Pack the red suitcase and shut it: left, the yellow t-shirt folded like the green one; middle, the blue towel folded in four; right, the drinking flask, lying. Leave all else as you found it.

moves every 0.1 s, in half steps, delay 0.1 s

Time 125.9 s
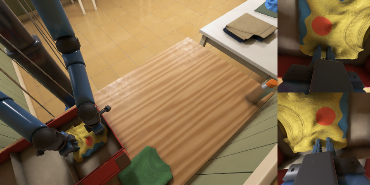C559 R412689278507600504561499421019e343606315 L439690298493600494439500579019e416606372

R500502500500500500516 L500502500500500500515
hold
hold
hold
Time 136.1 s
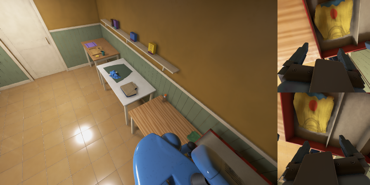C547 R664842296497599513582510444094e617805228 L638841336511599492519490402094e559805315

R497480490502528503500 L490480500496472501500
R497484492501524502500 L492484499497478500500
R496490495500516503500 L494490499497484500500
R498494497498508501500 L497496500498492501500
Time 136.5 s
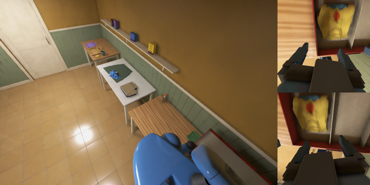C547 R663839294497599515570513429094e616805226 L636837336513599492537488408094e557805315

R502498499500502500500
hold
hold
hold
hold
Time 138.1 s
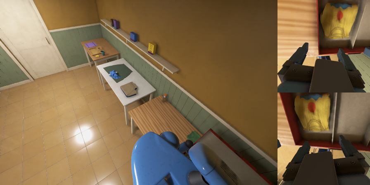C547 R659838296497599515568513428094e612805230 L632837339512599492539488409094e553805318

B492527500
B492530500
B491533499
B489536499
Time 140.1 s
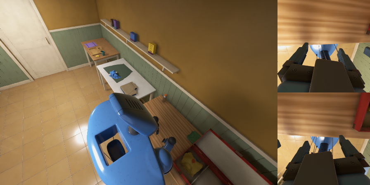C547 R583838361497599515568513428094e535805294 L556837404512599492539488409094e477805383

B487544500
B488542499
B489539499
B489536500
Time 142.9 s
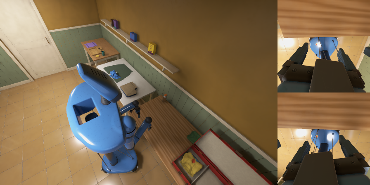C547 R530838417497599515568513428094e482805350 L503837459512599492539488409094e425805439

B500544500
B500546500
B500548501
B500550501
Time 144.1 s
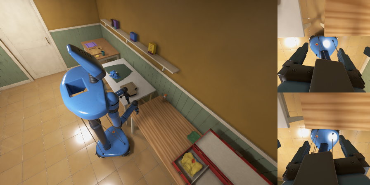C547 R492838475497599515568513428094e445805408 L465837517512599492539488409094e386805496

B500561501
B500561501
B500561500
B500562500
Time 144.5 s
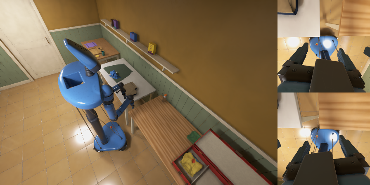C547 R477838498497599515568513428094e430805430 L450837540512599492539488409094e371805519

B500562500
B500561501
B500560501
B500560501
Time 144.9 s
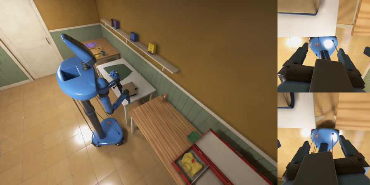C547 R461838521497599515568513428094e414805454 L434837563512599492539488409094e356805542

B500559500
B500558500
B500556500
B500555501
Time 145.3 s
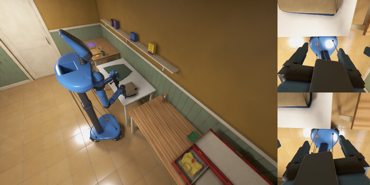C547 R447838543497599515568513428094e400805476 L419837586512599492539488409094e341805564

B500554501
B500552500
B500550500
B500549501
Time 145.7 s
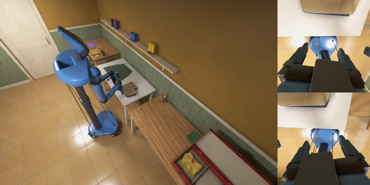C547 R433838563497599515569513428094e386805496 L406837606512599492540488409094e328805584

B500547501
B500544500
B500542500
B500539500
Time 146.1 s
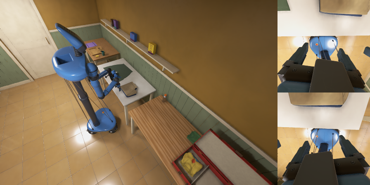C547 R421838581497599515569513428094e375805514 L394837624512599492540488409094e316805602

B500537500
B500534500
B500531501
B500528501
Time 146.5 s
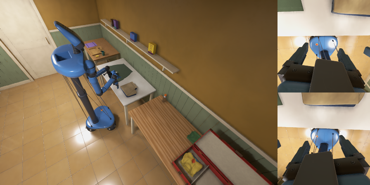C547 R411838597497599515569513429094e363805530 L383837639512599492540488409094e304805618

B500526500
B500523500
B500519500
B500516500
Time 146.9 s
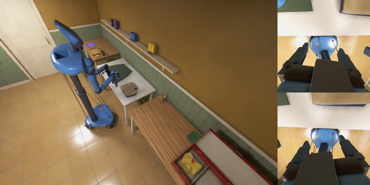C547 R405838605497599515569513429094e359805537 L378837647512599492540488409094e300805625

B500513500
B500510500
B500507500
hold
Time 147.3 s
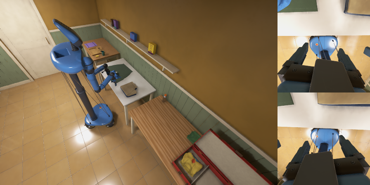C547 R402838610497599515569513429094e355805542 L374837652512599492540488409094e296805630

B501503500
B503509500
B506519500
B510528500
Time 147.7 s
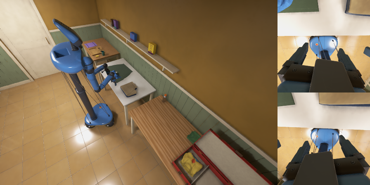C547 R401838611497599515569513429094e354805545 L374837654512599492540488409094e295805633

B513537500
L496502511 B515545500
B517551500
B520555500
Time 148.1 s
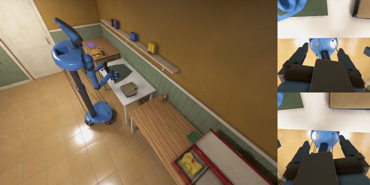C547 R397838628497599515569513429094e350805561 L369837670512599492540488409094e291805649

B521558500
B521560500
B521562500
B522562500
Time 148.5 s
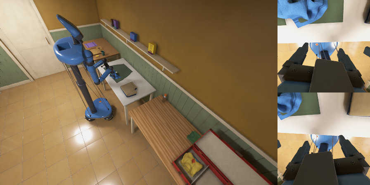C547 R390838654497599515569513429094e343805587 L362837697512599492540488409094e284805675

B521559500
B520556500
B518551500
B515545500
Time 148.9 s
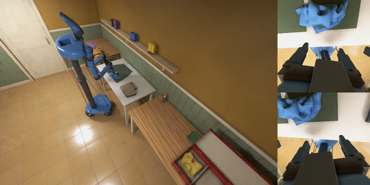C547 R383838683497599515569513429094e336805615 L355837725512599492540487409094e277805703

B513537500
B510529500
B507520500
B504511500
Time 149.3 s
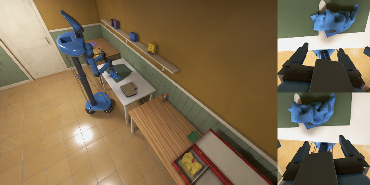C547 R378838701497599515569512429094e331805633 L350837743512599492540487409094e272805720

hold
hold
hold
hold
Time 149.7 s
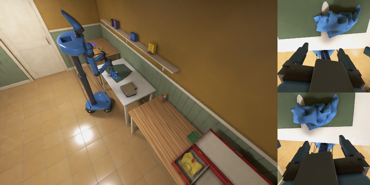C547 R377838703497599515569513429094e331805635 L350837745512599492540488409094e272805723

hold
hold
R509502505499500498460 L502504499500506500460 B500500500
R524504504500500497460 L506510488501514502460
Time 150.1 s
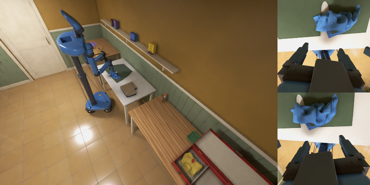C547 R377838703497599515569513429094e331805635 L350837745512599492540488409094e272805723

R538510503501500494460 L510518480504522502460
R546514504499502493460 L511524479504526502500
R547518509499502493465 L511528479504528502500
R545520513499500493500 L509532483504530502460
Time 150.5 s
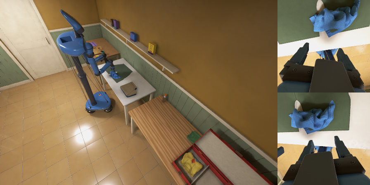C547 R386841704501599515569510428051e334804639 L352842741509599493523491403076e273805723

R544524514499500493500 L509534483502530503464
R541526511499502493500 L508536481502528503500
R540528512499500493500 L508538481504528502500
R537530512499500493500 L508538481504528502500
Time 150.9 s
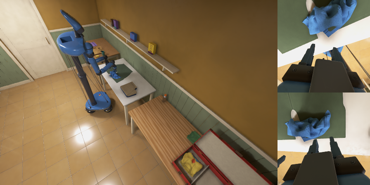C547 R395846707506599514569506428038e337804642 L354849737506600493503493400053e274805723

R537530512499502493500 L506540482504528502500
R535532513499502493500 L508542484503528500500
R534534517499500493500 L506546485503530500500
R532538515 L505550486504530502500
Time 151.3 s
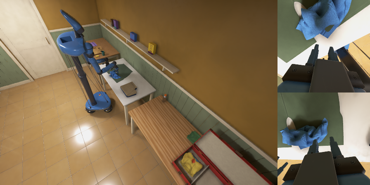C547 R403853709511599513569502427038e341803645 L355858733503600495481496402032e275805723

R531544514499500496500 L505554486504528502500
R529550515498500494500 L506556485503528500500
R528552516498500494500 L506560485503528500500
R525552513499500496500 L504560489503528500500
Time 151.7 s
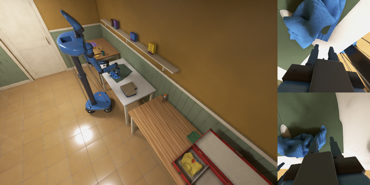C547 R411865713515598512569498427038e347801651 L357872729501600498457498410032e278804723

R520544512500500497500 L503550490503524500500
R513532510500500497500 L502536493503516500500
R505516504 L500518497
L499504498500502500500
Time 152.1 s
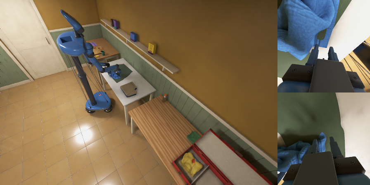C547 R415873716517598511569497427038e350800654 L358882728500600500444500417032e280804723

hold
hold
R497506500498502501500 L499502498
R495516496496506505500 L500508497
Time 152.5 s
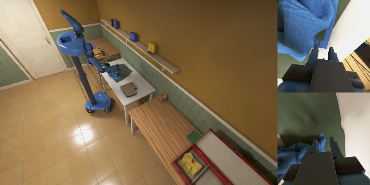C547 R415874716517598512569497427038e350800654 L357882728500600500443500418032e280804723

R494524495495510509500 L502514496
R492530493494512512500 L502516496
R494534495496508511500 L500516497
R495534496498504507500 L500514500
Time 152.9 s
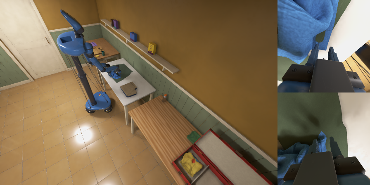C547 R414880715511599507563498423038e354798658 L358886727500600500443500418032e281804723

R497532500498502501500 L500514500
R497532500 L500514500
R497526500 L500512500
R500518500 L500508500
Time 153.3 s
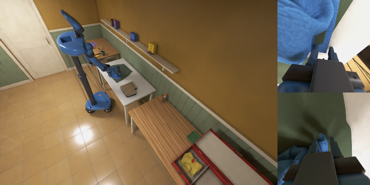C547 R413887714509599505562499422038e356796660 L358889727500600500443500418032e283804723

R500510500 L500504500
hold
hold
hold
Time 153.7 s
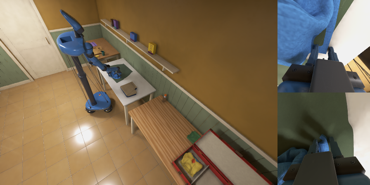C547 R413889714509599506562499422038e357796661 L358890727500600500443500418032e283804723

L501502502
hold
R499504498 L500502500
L500504500
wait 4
L500504500
hold
hold
R500504500500500500492 L501504502499500498493
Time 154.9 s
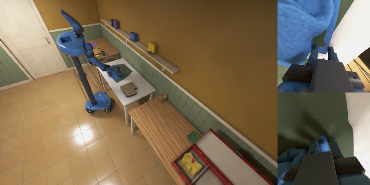C547 R413889714509599506562499422038e357796660 L358890727500600500443500418032e283804723

R498504501
R497504502500500500485 L502502503500500500487
R497504502 L501504504
R498504501499500498490 L504504505498500501492
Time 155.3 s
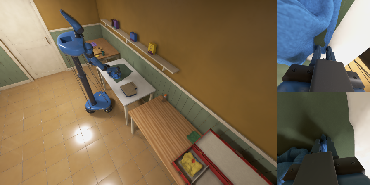C547 R413889715509599506562499422023e357796661 L358890727501600500443501418020e283804723

R497504502 L504504505
R497506502498500501495 L501504504500500500495
R497506502 L501504504
R497504502500500500495 L502504506
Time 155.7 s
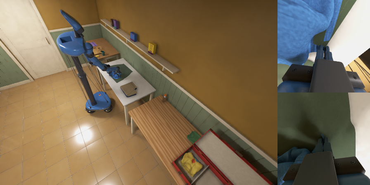C547 R412889716508599506562499422007e357795661 L358890728501600500443500418007e283804723

R495504504 L504504505
hold
R498506501
hold
hold
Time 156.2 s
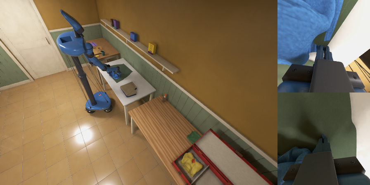C547 R412889716509599506562499422004e357795661 L359890728501600500443500418007e284803723

R500504500
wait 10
L500496500
L497492500501500502500
L489492496501500502495
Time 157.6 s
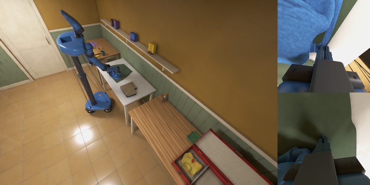C547 R412889716509599506562499422004e357795661 L359889728501600500443500418006e283804723

L483492491
L479492489
L475496487
L475500487
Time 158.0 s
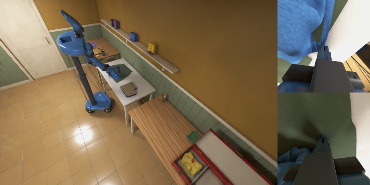C547 R412889716509599506562499422004e357795661 L354887726500600500443500418002e279804722

L476500488
L477500490
L476502488
L481500489
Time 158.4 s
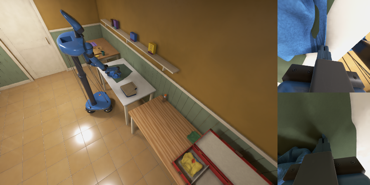C547 R412889716508599506562499422004e357795661 L349887723500600500443500418002e273805722

L487500493
hold
hold
hold
hold
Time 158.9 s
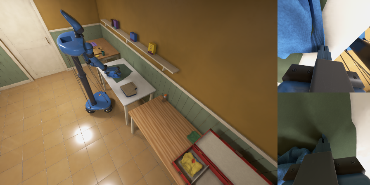C547 R412889716508599506562499422004e357795661 L346887722500600500443500418002e270805722

hold
R496490501500506500500 L501488504
R490474500500514500500 L503472510
R484456499503522500500 L504456518
R482442499503528500500 L504446522
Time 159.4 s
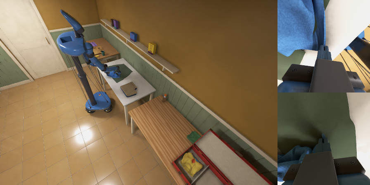C547 R410885716509599505556500417004e354797660 L347883724500600500443500418002e269805722

R482438496501532502500 L507444522
R482440494501532502500 L507444522
R485442491504530502500 L507446522502502499500
R488446491506530501500 L507448522503504498500
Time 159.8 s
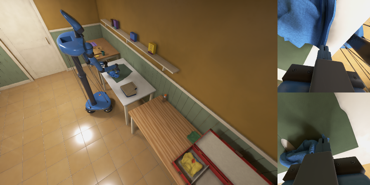C547 R406869715510599506533502406004e347801653 L349869729501600500443501418002e269805722

R487450487507532499500 L506452524505506496500
R486452485507530499500 L504454522507508492500
R485454484507530499500 L503456520507508492500
R484456482509530498500 L504456522507508492500
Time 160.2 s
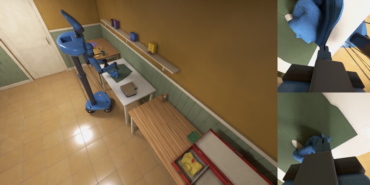C547 R403859712512599509511508401004e342802648 L350858734505600504439506421002e267805722

R484458482508530497500 L504456522507508492500
R485458484506530498500 L503458520507508492500
R485458484507530499500 L504458522507508492500
R488458484509530498500 L506458521507508492500
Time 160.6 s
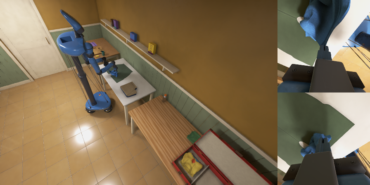C547 R400850709516598511491513401004e338804644 L350850738511599508435513425002e266805722

R490458487509530498500 L506456518507508492500
R491456489507530499500 L506454518508508491500
R493452491507530499500 L510450520508508491500
R496448495509530498500 L512448519508508494500
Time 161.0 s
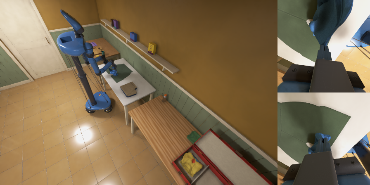C547 R398840706520597514469519407004e335804640 L352840743518598512432521430002e266805721

R500446500512526496500 L515446519508508491500
R502442503517524492500 L518442519513506487500
R504438505520522490500 L520438520515506486500
R504434505520520490500 L520434520513508485500
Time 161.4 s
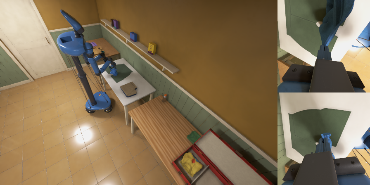C547 R398828706527594519453531417004e334804639 L356827747526595519430532436002e268805722

R504430505520520490500 L520430522515508483500
R503428508521520488500 L523428523516506485500
R503426508521520488500 L524426522515506486500
R506424508520520490500 L524426522515506486500
